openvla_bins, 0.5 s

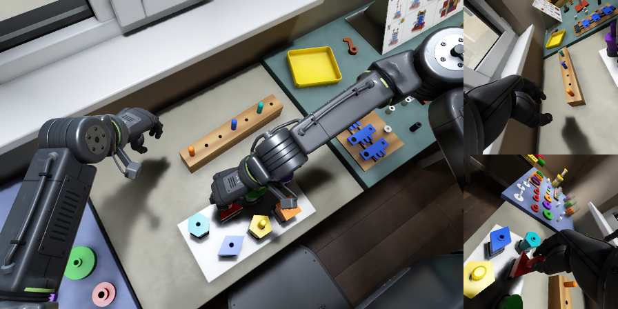R -5 104 631, 0 38 93, -95 28 -11, 8, tips 12 30 106, 21 50 106, 5 50 105, -8 35 50, -18 35 45. L -173 -28 601, -5 37 93, -46 82 -35, 26, tips 12 -20 105, 20 -59 105, 5 -59 106, -8 -34 55, -18 -32 50. Base. Camera 1535, 5 -37 -93

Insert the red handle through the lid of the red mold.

128 130 134 128 128 128 35 126 119 130 129 136 130 128 132 129 128 128 128 128 128 128 128 128 128 128 128 128 83 128 128 128 128 128 128 128 128 128 128 128 128 128 128 128 128 128 128
